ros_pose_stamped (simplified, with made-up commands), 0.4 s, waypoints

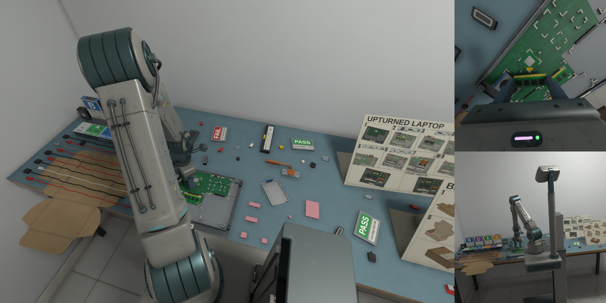R 230 -342 60, 1 -1 -100, -76 65 -1, 67. Base. Head -74 49. Camera -55 75 771, 18 -64 -75, -96 -27 0
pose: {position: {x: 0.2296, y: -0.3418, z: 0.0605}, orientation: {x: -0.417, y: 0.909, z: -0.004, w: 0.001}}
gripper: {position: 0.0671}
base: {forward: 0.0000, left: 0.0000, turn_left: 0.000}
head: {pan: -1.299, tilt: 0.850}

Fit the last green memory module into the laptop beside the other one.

pose: {position: {x: 0.2604, y: -0.3025, z: 0.0555}, orientation: {x: -0.644, y: 0.765, z: -0.002, w: -0.003}}
gripper: {position: 0.0613}
base: {forward: -0.0003, left: 0.0000, turn_left: 0.000}
